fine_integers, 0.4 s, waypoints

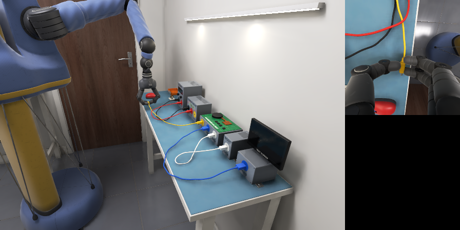R 430 -535 34, 0 0 -100, -75 66 0, 5, tips 0 -15 158, 15 11 159, -15 14 159. Base. Camera -471 -1287 491, 77 48 -42, 53 -85 0
43021,-53522,3391,-12975,28587,-6,489,0,-1501,15771,1517,1126,15898,-1517,1351,15949,0,0,0

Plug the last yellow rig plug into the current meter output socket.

29352,-54739,4354,-11642,29102,1053,0,0,590,14341,1517,-484,14944,-1517,-554,14884,0,6,2
